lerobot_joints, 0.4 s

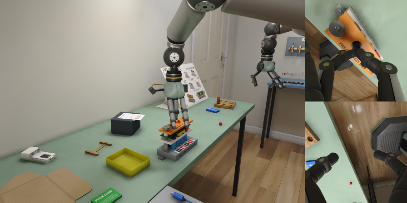R joints 119 59 -125 120 -75 7 -32, 446 -322 177, 0 -1 -100, -100 1 0, 62, tips 0 -41 138, 23 102 129, 0 39 140, -23 101 131. L joints 115 59 -129 105 -70 8 -77, 489 379 141, -1 0 -100, 86 -50 -1, 0, tips 0 8 144, 23 -90 139, 0 -4 144, -23 -90 139. Torso joints 741. Base. Camera -47 949 428, 73 -63 -27, -66 -75 -1
{"right_j1.pos": 119.0, "right_j2.pos": 59.0, "right_j3.pos": -125.0, "right_j4.pos": 119.9, "right_j5.pos": -74.7, "right_j6.pos": 7.5, "right_j7.pos": -31.7, "right_grip.pos": 49, "right_thumb_x.pos": 0.0, "right_thumb_y.pos": -40.9, "right_thumb_z.pos": 138.4, "right_index_x.pos": 23.0, "right_index_y.pos": 102.3, "right_index_z.pos": 129.3, "right_middle_x.pos": 0.0, "right_middle_y.pos": 38.9, "right_middle_z.pos": 140.0, "right_ring_x.pos": -23.0, "right_ring_y.pos": 101.0, "right_ring_z.pos": 130.7, "left_j1.pos": 114.7, "left_j2.pos": 58.9, "left_j3.pos": -128.8, "left_j4.pos": 104.9, "left_j5.pos": -70.4, "left_j6.pos": 8.1, "left_j7.pos": -77.2, "left_grip.pos": 0, "left_thumb_x.pos": 0.0, "left_thumb_y.pos": 7.5, "left_thumb_z.pos": 143.9, "left_index_x.pos": 23.0, "left_index_y.pos": -90.4, "left_index_z.pos": 139.0, "left_middle_x.pos": 0.0, "left_middle_y.pos": -4.2, "left_middle_z.pos": 144.4, "left_ring_x.pos": -23.0, "left_ring_y.pos": -89.8, "left_ring_z.pos": 138.9, "t1.pos": 740.7, "forward.pos": 0.0, "left.pos": 0.0, "turn_left.pos": 0.0}

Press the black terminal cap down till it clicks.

{"right_j1.pos": 119.0, "right_j2.pos": 58.8, "right_j3.pos": -124.9, "right_j4.pos": 119.8, "right_j5.pos": -74.8, "right_j6.pos": 7.6, "right_j7.pos": -31.7, "right_grip.pos": 49, "right_thumb_x.pos": 0.0, "right_thumb_y.pos": -41.2, "right_thumb_z.pos": 138.4, "right_index_x.pos": 23.0, "right_index_y.pos": 102.2, "right_index_z.pos": 129.3, "right_middle_x.pos": 0.0, "right_middle_y.pos": 39.5, "right_middle_z.pos": 140.4, "right_ring_x.pos": -23.0, "right_ring_y.pos": 103.3, "right_ring_z.pos": 128.4, "left_j1.pos": 113.5, "left_j2.pos": 58.8, "left_j3.pos": -129.0, "left_j4.pos": 104.6, "left_j5.pos": -69.2, "left_j6.pos": 7.5, "left_j7.pos": -77.3, "left_grip.pos": 0, "left_thumb_x.pos": 0.0, "left_thumb_y.pos": -15.7, "left_thumb_z.pos": 130.2, "left_index_x.pos": 23.0, "left_index_y.pos": -90.1, "left_index_z.pos": 138.9, "left_middle_x.pos": 0.0, "left_middle_y.pos": 29.5, "left_middle_z.pos": 122.6, "left_ring_x.pos": -23.0, "left_ring_y.pos": -80.1, "left_ring_z.pos": 144.2, "t1.pos": 740.1, "forward.pos": 0.2, "left.pos": 0.1, "turn_left.pos": 0.0}
